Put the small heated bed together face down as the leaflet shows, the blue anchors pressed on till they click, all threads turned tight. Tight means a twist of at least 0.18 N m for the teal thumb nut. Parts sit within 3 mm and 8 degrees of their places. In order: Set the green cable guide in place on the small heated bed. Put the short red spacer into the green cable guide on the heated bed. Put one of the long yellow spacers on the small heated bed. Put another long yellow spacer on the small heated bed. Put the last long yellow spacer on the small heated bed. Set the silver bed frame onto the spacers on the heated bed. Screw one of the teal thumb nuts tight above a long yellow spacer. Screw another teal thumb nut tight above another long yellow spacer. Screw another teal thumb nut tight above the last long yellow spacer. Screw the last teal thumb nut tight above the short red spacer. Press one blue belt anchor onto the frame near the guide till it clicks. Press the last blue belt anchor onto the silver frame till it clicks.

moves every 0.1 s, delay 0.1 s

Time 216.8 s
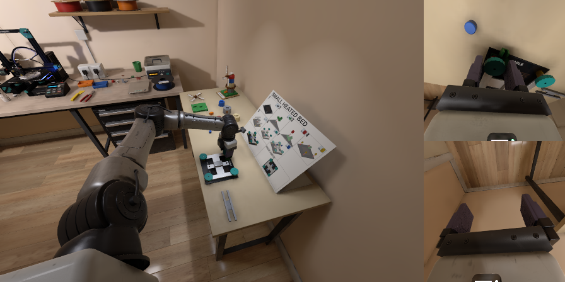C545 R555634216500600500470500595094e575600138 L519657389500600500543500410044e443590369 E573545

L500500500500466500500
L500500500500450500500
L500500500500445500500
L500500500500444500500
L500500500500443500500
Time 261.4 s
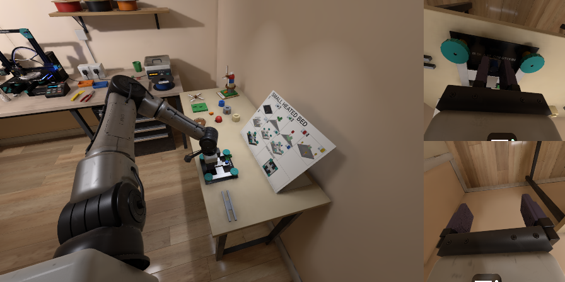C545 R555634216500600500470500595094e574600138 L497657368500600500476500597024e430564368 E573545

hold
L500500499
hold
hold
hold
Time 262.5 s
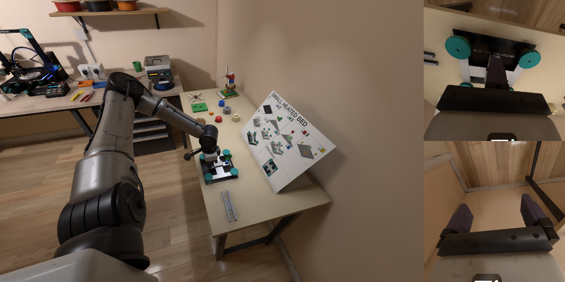C545 R555634216500600500470500595094e574600138 L497655368500600500476500597000e430562368 E573545

L500508499
L499511498
L499514498
L498516497
L499517497
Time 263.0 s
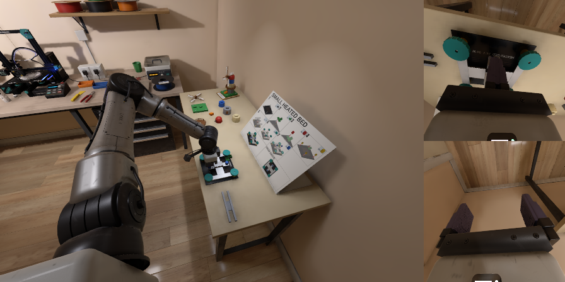C545 R555634216500600500470500595094e574600137 L497656368500600500476500597000e430563368 E573545

hold
hold
L499507498
L500498499500500500526
L500497499
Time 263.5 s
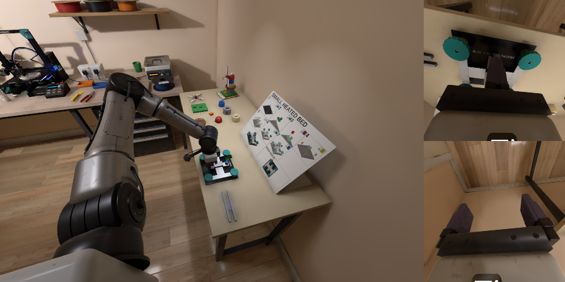C545 R555634216500600500470500595094e574600137 L497656368500600500476500597000e430563368 E573545

L500497500
hold
hold
hold
hold
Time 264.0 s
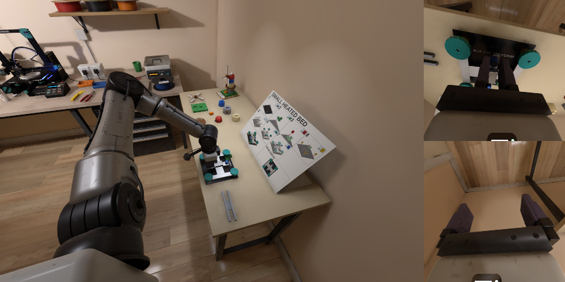C545 R555634216500600500470500595094e574600138 L497655368500600500476500597024e430561368 E573545

L500500500
L500501500
L500507500
L500512500500500500474
L500510499
hold
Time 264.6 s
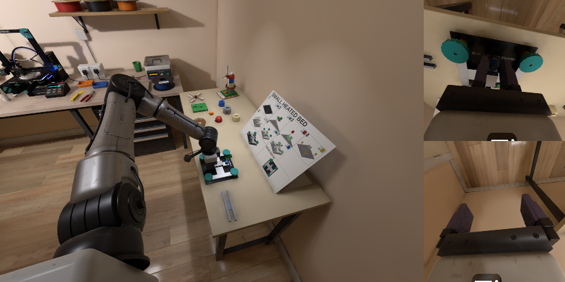C545 R555634216500600500470500595094e574600138 L497658368500600500476500597026e430563368 E573545

hold
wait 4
L500499500
L500498500
hold
hold
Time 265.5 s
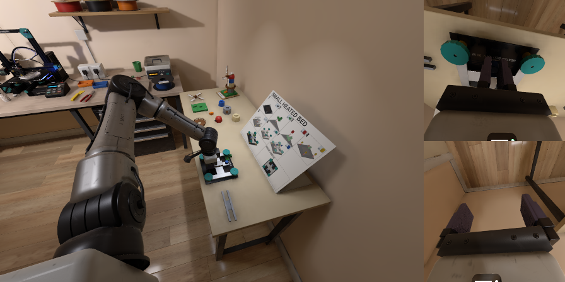C545 R555634216500600500470500595094e574600138 L497658368500600500476500597015e430564368 E573545

hold
L500500501
L500501501500500500510
L501500501500500500508
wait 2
L500500500
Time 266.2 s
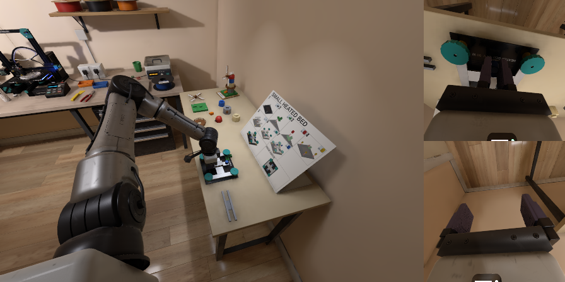C545 R555634216500600500470500595094e574600138 L497658368500600500476500597018e430564368 E573545

hold
hold
hold
hold
L500487500
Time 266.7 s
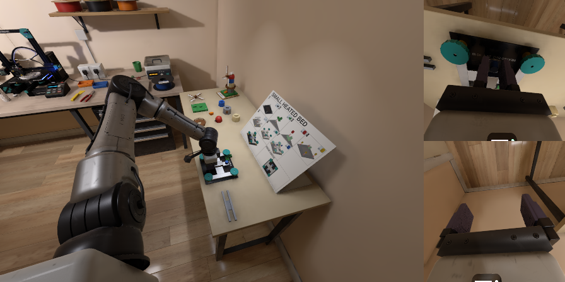C545 R555634216500600500470500595094e574600138 L497658368500600500476500597023e430564368 E573545

L500473500500500500540
L500459500500500500540
L500452499500500500540
L500448496500500500540
L500451492500500500540
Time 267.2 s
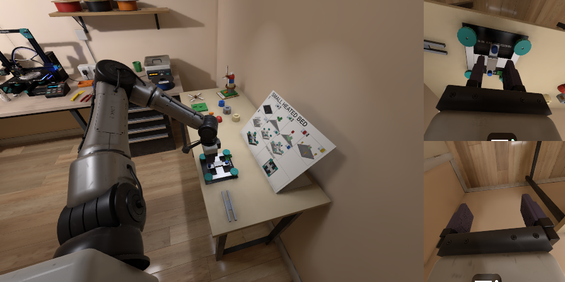C545 R555634216500600500470500595094e574600138 L497640367500600500476500597041e428553365 E573545

L500467484500500500540
L499485479499500500539
L499497484
hold
hold
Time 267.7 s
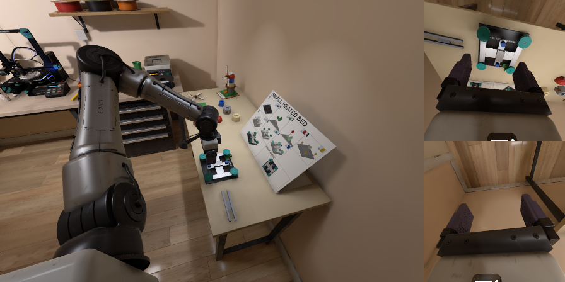C545 R555634216500600500470500595094e574600138 L497628360500600500476500597086e425543362 E573545

hold
hold
hold
hold
hold
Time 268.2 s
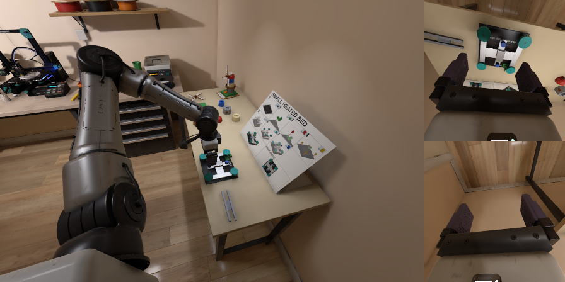C545 R555634216500600500470500595094e574600138 L497628360500600500476501597094e425543362 E573545

hold
hold
hold
hold
hold
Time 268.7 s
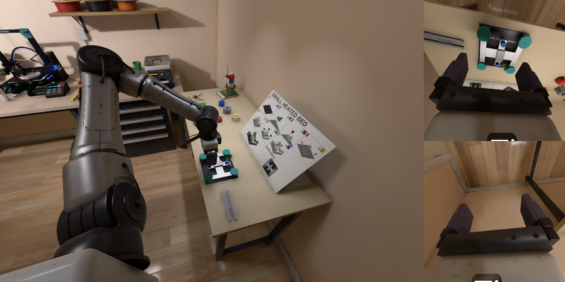C545 R555634216500600500470500595094e574600138 L497628360500600500476501597094e425543362 E573545

done
